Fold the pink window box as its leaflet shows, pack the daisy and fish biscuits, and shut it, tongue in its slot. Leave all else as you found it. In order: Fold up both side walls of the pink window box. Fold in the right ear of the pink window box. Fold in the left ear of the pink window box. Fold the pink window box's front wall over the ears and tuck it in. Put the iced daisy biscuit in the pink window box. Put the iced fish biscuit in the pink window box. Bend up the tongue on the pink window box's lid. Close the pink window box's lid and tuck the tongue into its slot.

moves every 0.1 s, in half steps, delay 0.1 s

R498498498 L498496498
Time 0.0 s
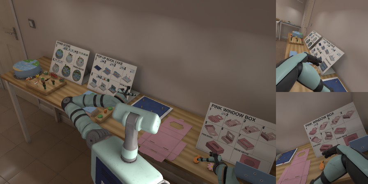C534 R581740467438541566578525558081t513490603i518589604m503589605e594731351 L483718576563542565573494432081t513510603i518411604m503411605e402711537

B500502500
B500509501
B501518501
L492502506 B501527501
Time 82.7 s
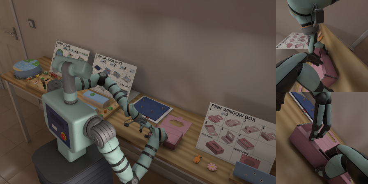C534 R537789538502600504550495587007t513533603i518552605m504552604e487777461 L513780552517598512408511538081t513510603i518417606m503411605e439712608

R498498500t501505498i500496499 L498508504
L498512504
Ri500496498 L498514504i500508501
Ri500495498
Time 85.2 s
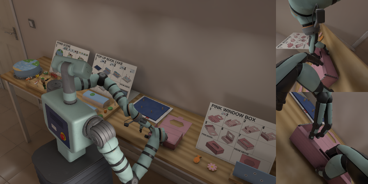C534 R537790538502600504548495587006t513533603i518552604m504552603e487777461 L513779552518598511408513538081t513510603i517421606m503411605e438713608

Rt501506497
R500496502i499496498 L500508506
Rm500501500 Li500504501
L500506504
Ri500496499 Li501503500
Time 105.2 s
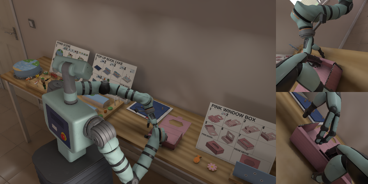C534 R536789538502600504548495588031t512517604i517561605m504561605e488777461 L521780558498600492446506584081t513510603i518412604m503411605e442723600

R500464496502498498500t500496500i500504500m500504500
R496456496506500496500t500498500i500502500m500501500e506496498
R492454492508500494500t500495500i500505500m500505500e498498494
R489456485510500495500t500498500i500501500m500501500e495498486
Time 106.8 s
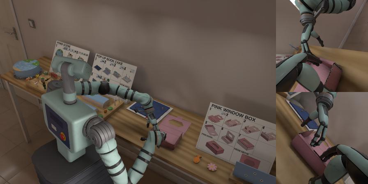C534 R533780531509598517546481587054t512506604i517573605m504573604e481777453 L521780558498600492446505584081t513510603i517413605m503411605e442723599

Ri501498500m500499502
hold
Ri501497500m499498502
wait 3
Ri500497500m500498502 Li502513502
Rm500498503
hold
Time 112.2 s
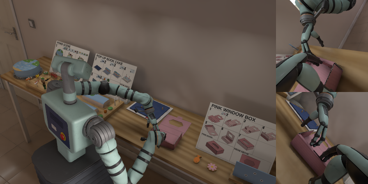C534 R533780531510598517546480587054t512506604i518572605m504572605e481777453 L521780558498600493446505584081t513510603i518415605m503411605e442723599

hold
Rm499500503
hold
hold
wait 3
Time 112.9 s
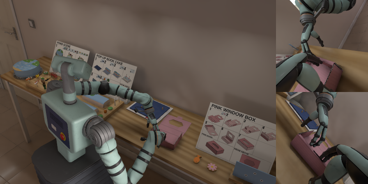C534 R532780531510598517546480587053t512506604i518572605m503572606e481777453 L521780558498600493446505584081t513510603i518415605m503411605e442723599

Rm499500502
hold
hold
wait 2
Li501511502
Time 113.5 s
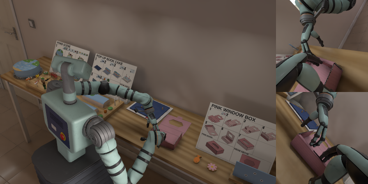C534 R532780531510598517546480587053t512506604i518572605m503572606e481777453 L521780559498600493446505584081t513510603i518415605m503411605e442723599

Rm499501501
hold
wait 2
R500496502 L500490504
R502478502496502504500e521496511 L498470506t500497501i501515503m500504500e501472512
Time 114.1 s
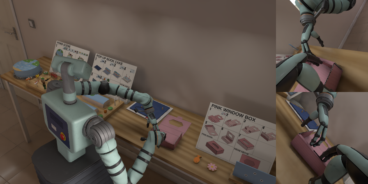C534 R532780531509598517546481587054t512506604i518572605m503572605e481777453 L520780559498600493446505584081t513510603i518417606m503411605e442723599

R524458497500502500500m500500501 L481444509i500499500e490454538
R543448488504498496500t501499500i500501500m501501499 L459432512502496498500t500493501i499495499m500502500e473446561
R551464475498486492500 L443442513505478490500t500496501i499492498
R552484463493474488500t500498500i500503500m501502499 L435460509507460482500t500490502i499498500m500503501
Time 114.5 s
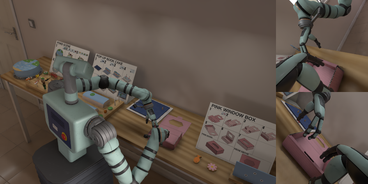C534 R539773531510598517546480587054t512506604i518572605m503573606e488775454 L517771561499600495445504583075t513507604i518423607m503414605e439714607

R546496460493474488500t500498500 L438474501507458480500t500497500i500497499m500503500
R540500460493478490500e519482485 L440482495505464484500t500496500i500502499m500505500e473400515
R540500460493478490500t500498500i500502500m500502500 L436488491503468488500i500503499m500506500e469466524
R545498452491474487500t500498500 L423490486505462486500t500497500m500505500e460532542
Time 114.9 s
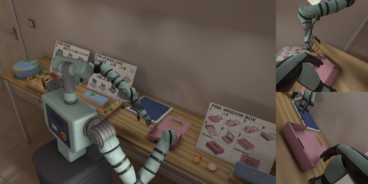C534 R550772521515598514525482595058t513504604i518575605m504575605e495768448 L503764561514599503422509562068t513500605i518421606m503418605e428692620

R551498439489470485500 L409488483507452480500t500496500i500504500m500506500
R556500423489468485500t500498500i500502500m500502500 L399486479507446474500i500504500m500505500
R559502411489468485500t500498500e525470479 L395490472507448476500t500497500i500505500m500505500
R561504401489468485500t500497500i500503500m500503500e525470485 L431492478505466484500t500497500i500504500m500505500
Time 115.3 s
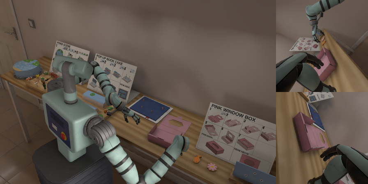C534 R561772509522597512503487599062t513502604i518576605m504576605e499762443 L486763559524596513409518536059t513496605i518425605m504424605e423702625

R562506393489468485500e527464485 L476496491t500497500i500503500m500504500
R562506385489466483500t500497500i500503500m500503500e529458485 L496500500502498500500t500499500i500501500m500501500
R558506381489468485500e531456490 L498500502t500490500i500507500m500503500
R534502422491482489500 Lt500500499i500501500m500501500
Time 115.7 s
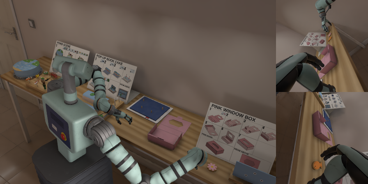C534 R576774485529595512477495597068t513499604i518580605m504579605e505754440 L478762556529594518406525523052t513494605i518429605m504429605e425708624

R507498472494494496500 Lt500496500i500503500m500503500
Lt500502500i500497500m500499500
Lt500501500i500498500m500499500
Lm500499500
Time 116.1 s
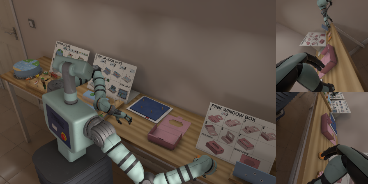C534 R580774475532594511468500595070t513498604i518581605m504581605e507750439 L478762556529594518406524523047t513490605i518431606m504430605e425707624

R498498500
B502497503
B509488514
B517477526
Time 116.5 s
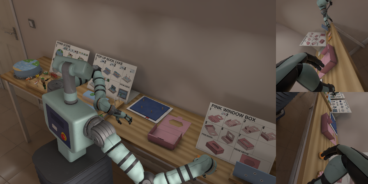C534 R581774476533594511468500595070t513498604i518581605m504581605e512750440 L478761556529594519406525522049t513491604i518430605m504430605e426707624

B522471533
B521473531
B514481521
hold
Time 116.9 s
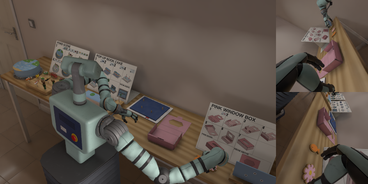C534 R601776490530594514459500591070t513498604i518581605m504581605e531750447 L491762560526594521404523513049t513491604i518430605m504430605e430707623

hold
hold
hold
hold
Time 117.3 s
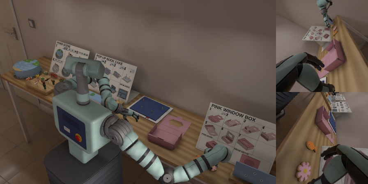C534 R598773491532594514459500591070t513498604i518581605m504581605e531750447 L487761561527594521404525513049t513491604i518430605m504430605e429707623

hold
hold
hold
R490490499
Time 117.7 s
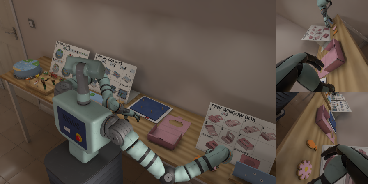C534 R601775491531594514459500591070t513498604i518581605m504581605e531750448 L490762561526594521404524513049t513491604i518430605m504430605e430707623

hold
Ri499500500
Rt500498500i498502500m500491499
Rt500495500i497505500m500469487
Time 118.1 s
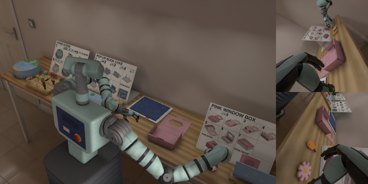C534 R600775491531594514459500591070t513498604i518581605m504580605e531750448 L489762561527594521404524513049t513491604i518430605m504430605e430707623

Rt500493499i496507499m501461471
Rt500494499m502469462
Ri498503499m502485473
hold
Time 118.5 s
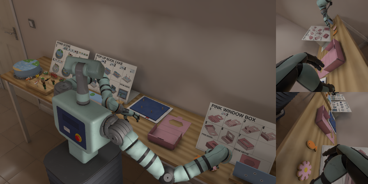C534 R600775491531594514459500591060t512491604i514588604m505539572e531750447 L489762561527594521404524513049t513491604i518430605m504430605e429707623

Rm500498494
Rm500500496
R500508502500502500500t500504501i499496501
R507534510500504500500m500500498
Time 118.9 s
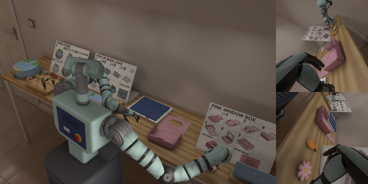C534 R600775491531594514459500591060t512490603i513589604m505536563e531751448 L489762561526594521404524513049t513491604i518430605m504430605e430707623

R513550515500506500500t500504501i500499500m500500499
R511550513500508498500t500505500i500496500
R504544506500508498500t500504501i500495501
R498536502t500508501i500490502m500500499
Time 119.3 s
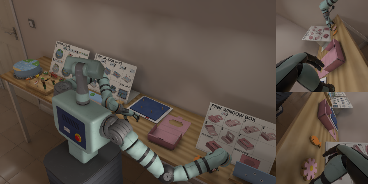C534 R603786493531594513463500593051t513496605i513584605m505537562e530755453 L489762561526594521404524513049t513491604i518430605m504430605e430707623

R498524500t500501500i500498501m500500501
R498510500t500505501i500494501m500500499
Rt500508501i500491501m500500497
Rt501512501i501487501m500500497
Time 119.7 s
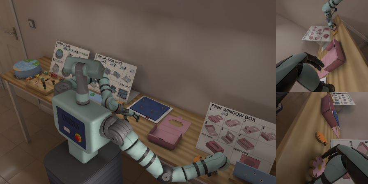C534 R603791493532594513464500593045t512500605i512578606m505537561e530756454 L489762561527594521404524513049t513491604i518430605m504430605e430707623

Ri501489500m500500497
Rm500500497
Rt501506500i501493500
Rt501507499m500500497
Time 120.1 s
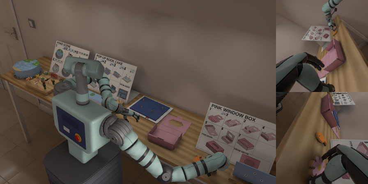C534 R603791494532594513464500593035t512507606i512571606m505537557e530756454 L489762561527594521404524513049t513491604i518430605m504430605e430708623

Ri501493499
Rm500500498
Rt501508499i501490499m500500498
Rt501511499i501488499m500501498
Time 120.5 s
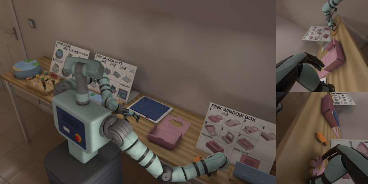C534 R603791493532594513464500593034t512507605i513571606m505537555e530756454 L489762561527594521404524513049t513491604i518430605m504430605e430708623

Rt501513499i501487499
Ri501486499
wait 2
R498490498
R498478498
R496462500
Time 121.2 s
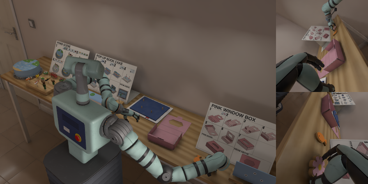C534 R603790493532594512464500593034t512508605i512570606m505538553e530756454 L489762561526594521404524513049t513491604i518430605m504430605e430708623

R496448502
R496434500
R496428500e515474491
R498454500e510484499
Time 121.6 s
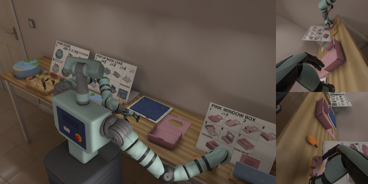C534 R603776493532594512464500593034t512508605i512570606m505538553e532751450 L489762561527594521404524513049t513491604i518430605m504430605e429707623

R498484500e506494502
hold
hold
R464494530
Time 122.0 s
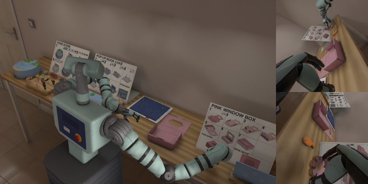C534 R603775493532594512464500593034t512508605i512570606m505538553e532750450 L489762561526594521404524513049t513491604i518430605m504430605e429707623

R431494562
R420494572500502500500
R420494574e472534505
R420496574e475534513
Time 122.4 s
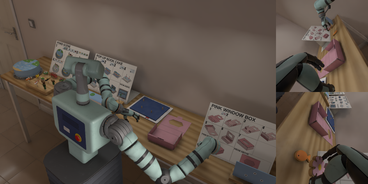C534 R588774508533594511466501594034t512508605i512570606m505538553e526757449 L489762561527594521404524513049t513491604i518430605m504430605e429707623

R420498574e479530513
R420498574e483524515
R420496574502502500500e487522519
R420494574e489522525
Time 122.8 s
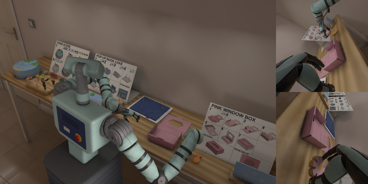C534 R573774522533594511466501594034t512508605i512570606m505538553e522762451 L489762561526594521404524513049t513491604i518430605m504430605e430707623

R418496574e492522532
R420496574500500502500e496520536
R420496574e498518542
R422494572502502500500e495518548
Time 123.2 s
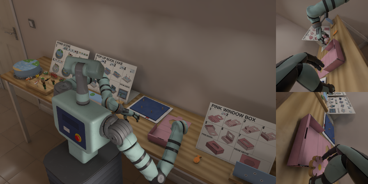C534 R554774541533594510467501594034t512508605i512570606m505538553e521767459 L489762561526594521404524513049t513491604i518430605m504430605e430707623

R422494572e495518552
R420496572e497518560
R426496566e495516560
R454494542e496508540
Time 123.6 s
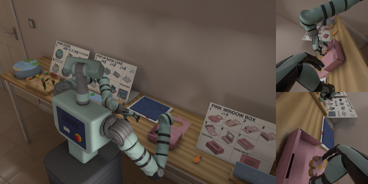C534 R537774556533594510468501595034t512508605i512570606m505538553e520771472 L489762561526594521404524513049t513491604i518430605m504430605e430708623

R483494513
hold
hold
hold
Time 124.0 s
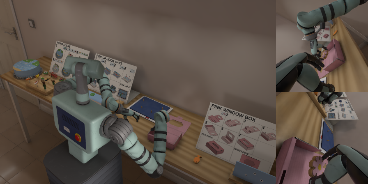C534 R536773558533594511468500595034t512508605i512570606m505538553e519771473 L489762561527594521404524513049t513491604i518430605m504430605e430707623

R498498500
hold
R498498500
R498498500
R498498500
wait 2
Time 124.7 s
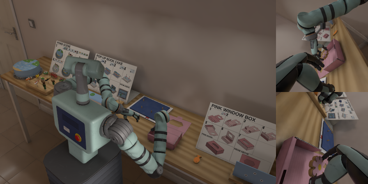C534 R536774558533594511468500595034t512508605i512570606m505538553e519772473 L489762561527594521404524513049t513491604i518430605m504430605e430707623

R498524498500502500500
R498550498
R496550500
R496540498e468516494
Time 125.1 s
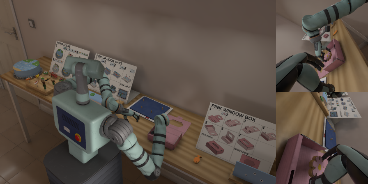C534 R536783558532594511469500595034t512508605i512570606m505538553e514775471 L489762561527594521404524513049t513491604i518430605m504430605e430708623

R496532498
R498524500
R498516500
R498510500t500510499i501490499
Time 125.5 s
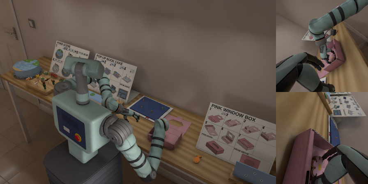C534 R536789558533594511469500595034t512508605i512570606m505538553e509777470 L489762561527594521404524513049t513491604i518430605m504430605e430707623

Rt500503500i500497500
Rt500499500i500501500
Rt500499500i500501500
Rt500498500i500502500
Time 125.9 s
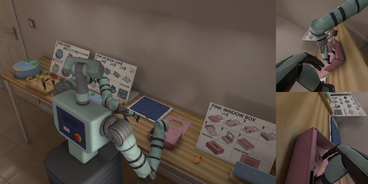C534 R536790558533594511469500595036t512506605i512572606m505538553e509777470 L489762561527594521404524513049t513491604i518430605m504430605e430707623

R498498500t500498500i500502500
Rt500495500i500505500m500500501
Ri500505500m500499505
Rm500500505
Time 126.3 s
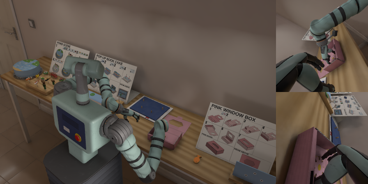C534 R536790558533594511469500595042t512502605i512576606m505537554e509777470 L489762561527594521404524513049t513491604i518430605m504430605e430707623

Rt501498500m500500505
Ri500501500m500500505
hold
hold
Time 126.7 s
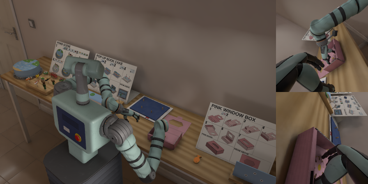C534 R536790558533594511469500595045t513500605i512578606m505537560e509777470 L489762561527594521404524513049t513491604i518430605m504430605e430707623

Rm500500501
hold
R498494498
hold
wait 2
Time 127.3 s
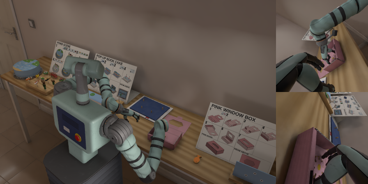C534 R536789558533594511469500595045t513500605i512578606m505537562e509777470 L489762561527594521404524513049t513491604i518430605m504430605e430707623

R496480500
R496460500
R498442500e531486516
R498434500e537482518
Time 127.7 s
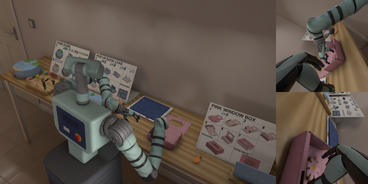C534 R536782558533594511469500595045t513500605i512578606m505537562e513775471 L489762561527594521404524513049t513491604i518430605m504430605e430707623

R498440500e537480516
R500452498t500501500i500499500e531480512
R504470492500492500500t500503500i501498500e522484501
R511488485500484500500t500501500i500500499
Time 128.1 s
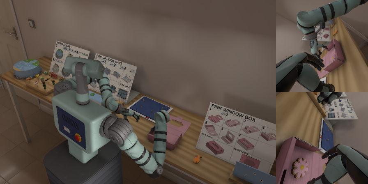C534 R536773558533594511468500595045t513500605i512578606m505537562e519772473 L489762561527594521404524513049t513491604i518430605m504430605e430707623

R522498471500482500500i501500500
R534500458500480500500t500506500i500495500m500500499
R549498447500480500500t500501500i500499500m500500501e510484458
R560500435500482500500t500503500i500495500m500499500e508482456
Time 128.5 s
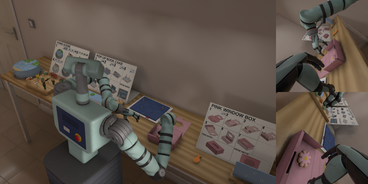C534 R542772551531594516454500589040t513504605i513575606m505537562e522768467 L489762561527594521404524513049t513491604i518430605m504430605e430707623

R570500422498482500500t500499500i500499500m500500501e509476450
R579500412498482500500t500501500i500497500e511470450
R587502402500482500500t500506500i500493500m500500498e513466453
R596504393498482500500t500502500i500498500m499500500e518462459
